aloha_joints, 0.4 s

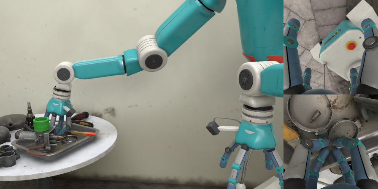R joints 31 41 25 51 31 -70 13, 470 -667 17, 20 -11 -97, 68 -70 21, 16, tips 0 -14 123, 16 0 123, 0 15 123, -14 0 123. L joints 77 10 -92 99 -124 81 21, 288 -40 67, 0 1 -100, 0 -100 -1, 126, tips 0 73 123, 73 0 123, 0 -73 123, -73 0 123. Torso joints 114. Camera 831 261 396, -60 -76 -25, -78 62 0
[1.347, 0.168, -1.601, 1.726, -2.173, 1.422, 0.358, 1.00, 0.000, 0.073, 0.123, 0.073, 0.000, 0.123, 0.000, -0.073, 0.123, -0.073, 0.000, 0.123, 0.533, 0.713, 0.434, 0.891, 0.534, -1.226, 0.224, 0.13, 0.000, -0.014, 0.123, 0.016, 0.000, 0.123, 0.000, 0.015, 0.123, -0.014, 0.000, 0.123, 0.114]

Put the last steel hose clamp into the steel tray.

[1.347, 0.169, -1.601, 1.727, -2.173, 1.422, 0.358, 1.00, 0.000, 0.073, 0.123, 0.073, 0.000, 0.123, 0.000, -0.073, 0.123, -0.073, 0.000, 0.123, 0.506, 0.725, 0.445, 0.975, 0.543, -1.289, 0.249, 0.15, 0.000, -0.016, 0.123, 0.016, 0.000, 0.123, 0.000, 0.016, 0.123, -0.015, 0.000, 0.123, 0.114]
